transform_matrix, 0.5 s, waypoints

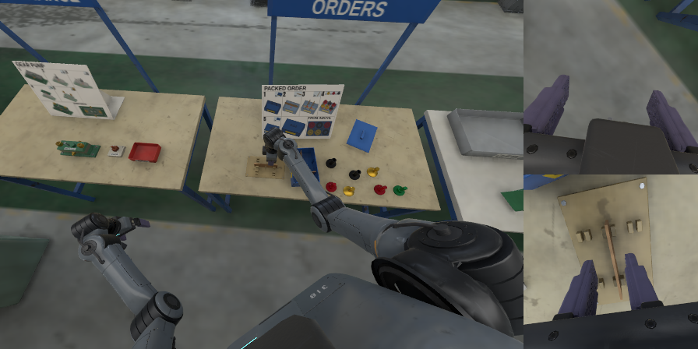R 529 -276 101, 0 0 -100, -81 58 0, 34. L 527 418 135, 0 0 -100, 0 -100 0, 94. Base. Camera 208 -28 925, 31 -18 -93, -51 -86 0
right matrix: -0.584 -0.812 0.000 0.529 -0.812 0.584 -0.004 -0.276 0.003 -0.002 -1.000 0.101; gripper: 0.034
left matrix: 1.000 0.000 0.000 0.527 0.000 -1.000 0.000 0.418 0.000 0.000 -1.000 0.135; gripper: 0.094
base: 0.000 0.000 0.000

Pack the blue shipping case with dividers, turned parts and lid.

right matrix: -0.583 -0.813 0.001 0.529 -0.813 0.583 -0.001 -0.273 0.000 -0.002 -1.000 0.066
left matrix: 1.000 0.000 0.000 0.528 0.000 -1.000 0.000 0.418 0.000 0.000 -1.000 0.135
